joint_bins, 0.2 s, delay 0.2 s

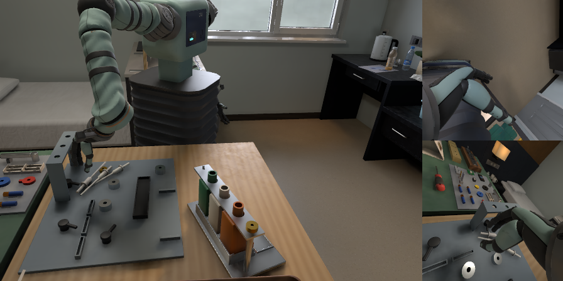R joints 36 107 -92 77 -99 92 -33, 83 -706 1019, -6 -20 -98, -95 30 0, 30, tips 13 18 105, 20 60 105, 5 61 105. L joints -48 27 -19 103 98 -9 71, 145 240 812, 82 -57 -10, -7 -27 96, 81, tips 13 10 103, 18 -89 104, 3 -90 105. Torso joints 395. Base. Camera 641 -1196 1469, -33 82 -47, 92 40 4

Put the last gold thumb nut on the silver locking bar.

123 127 127 133 143 123 156 95 128 128 128 128 128 128 128 128 128 128 128 128 128 128 128 128 255 128 128 128 128 128 128 128 128 128 128 128 128 128
